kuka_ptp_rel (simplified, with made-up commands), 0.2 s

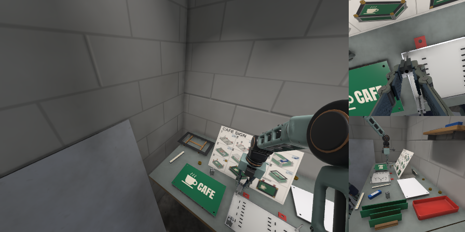R joints -15 31 -1 106 2 42 13, 491 121 110, 0 2 -100, -1 -100 -2, 21. Torso joints 379. Base. Head 37 29. Camera -10 189 722, 70 52 -48, 60 -80 0

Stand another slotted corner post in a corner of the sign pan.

PTP_REL {A1 0.05, A2 1.50, A3 0.04, A4 -0.06, A5 0.06, A6 -1.34, A7 -0.09}
GRIP(0.2)
